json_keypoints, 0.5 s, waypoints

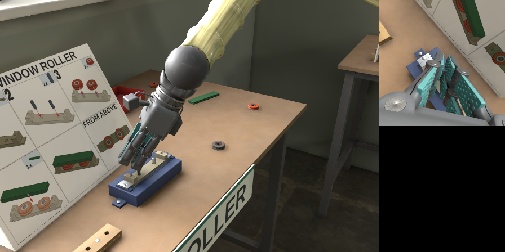R 751 221 81, 43 27 -86, 54 -84 0, 6. Camera 340 822 523, 37 -81 -45, -91 -42 1
{"arm": {"points": [699.1, 189.1, 184.4, 743.6, 232.5, 80.9, 757.8, 210.2, 81.0]}}

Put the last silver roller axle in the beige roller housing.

{"arm": {"points": [699.1, 187.8, 172.7, 745.4, 228.5, 69.2, 756.1, 211.6, 69.3]}}
